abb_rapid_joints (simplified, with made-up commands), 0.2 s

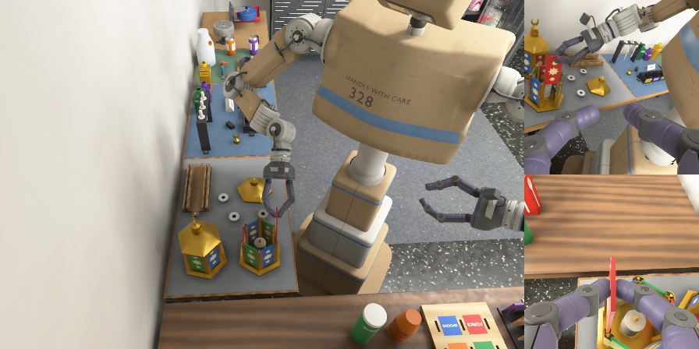R joints 15 44 -48 131 -16 -58 146, 401 -145 250, 69 37 -62, 49 -87 2, 0, tips 0 -6 145, 0 8 146. L joints 29 63 -11 123 -68 42 170, 289 185 444, -10 -93 -35, -92 -5 39, 20, tips 0 18 146, 0 -18 146. Torso joints 674. Base. Camera 886 114 1074, -54 -35 -77, -53 85 0
T_ROB_R: MoveAbsJ [15.0,43.8,-48.4,131.2,-16.4,-57.9,146.4], v10, fine, tool0;
T_ROB_R: g_MoveTo 0.0;
T_ROB_R: Set_thumb [0.0,-6.5,145.3];
T_ROB_R: Set_index [0.0,7.7,145.9];
T_ROB_L: MoveAbsJ [28.8,63.1,-10.8,123.2,-68.2,41.6,169.9], v10, fine, tool0;
T_ROB_L: g_MoveTo 19.7;
T_ROB_L: Set_thumb [0.0,18.3,145.8];
T_ROB_L: Set_index [0.0,-18.0,146.5];
Set_torso [674.1];
Set_base [0.0,0.0,0.0];

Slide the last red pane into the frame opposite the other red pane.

T_ROB_R: MoveAbsJ [10.9,42.4,-49.6,127.3,-6.3,-54.1,135.6], v150, fine, tool0;
T_ROB_R: Set_thumb [0.0,12.6,134.4];
T_ROB_R: Set_index [0.0,-21.4,128.3];
T_ROB_L: g_MoveTo 19.4;
T_ROB_L: Set_thumb [0.0,18.9,145.7];
T_ROB_L: Set_index [0.0,-18.6,146.7];
Set_base [0.0,-0.1,0.0];
